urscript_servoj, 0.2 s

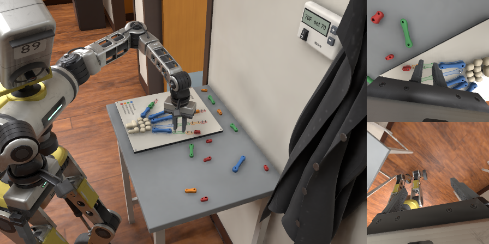R joints 6 113 28 127 -51 100 -135, 265 -305 294, 0 0 -100, 0 -100 0, 110. L joints 104 68 -116 111 -90 77 -54, 396 320 60, -1 0 -100, -99 11 1, 23. Torso joints 411. Base. Camera 644 -665 910, -18 76 -63, 97 24 1
servoj([0.0963, 1.9641, 0.4869, 2.2171, -0.8962, 1.7530, -2.3495]) # right
rq_move(0) # right
servoj([1.8136, 1.1893, -2.0209, 1.9420, -1.5637, 1.3374, -0.9467]) # left
rq_move(201) # left
set_torso([0.411])
set_base([0.000, 0.000, 0.0000])

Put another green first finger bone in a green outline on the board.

servoj([0.0964, 1.9638, 0.4872, 2.2160, -0.8956, 1.7537, -2.3500]) # right
servoj([1.7703, 1.0135, -1.9849, 1.8201, -1.5268, 1.3064, -0.6882]) # left
